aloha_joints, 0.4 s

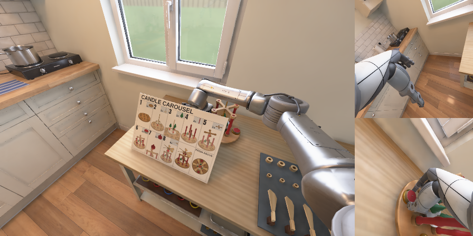R joints 67 44 -66 71 -139 88 -103, 731 -289 822, -14 -17 -98, 77 -64 1, 21, tips 14 25 134, 16 75 135, 7 49 68, -11 47 60. L joints 63 123 -38 130 99 -71 51, 455 482 1227, 0 -1 -100, -97 -26 0, 104, tips 9 10 133, 25 -112 135, 6 -113 135, -11 -113 131. Torso joints 682. Base. Camera 138 -12 1388, 74 -12 -66, -16 -99 0
[1.096, 2.148, -0.661, 2.263, 1.736, -1.234, 0.897, 1.00, 0.009, 0.010, 0.133, 0.025, -0.112, 0.135, 0.006, -0.113, 0.135, -0.011, -0.113, 0.131, 1.171, 0.773, -1.155, 1.241, -2.430, 1.541, -1.799, 0.20, 0.014, 0.025, 0.134, 0.016, 0.075, 0.135, 0.007, 0.049, 0.068, -0.011, 0.047, 0.060, 0.682, 0.000, 0.000, 0.000]

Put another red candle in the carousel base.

[1.096, 2.148, -0.661, 2.263, 1.736, -1.234, 0.897, 1.00, 0.009, 0.010, 0.133, 0.025, -0.112, 0.135, 0.006, -0.113, 0.135, -0.011, -0.113, 0.131, 1.171, 0.773, -1.155, 1.241, -2.430, 1.542, -1.799, 0.23, 0.014, 0.023, 0.134, 0.016, 0.077, 0.135, 0.007, 0.048, 0.068, -0.011, 0.047, 0.060, 0.682, 0.000, 0.000, 0.000]
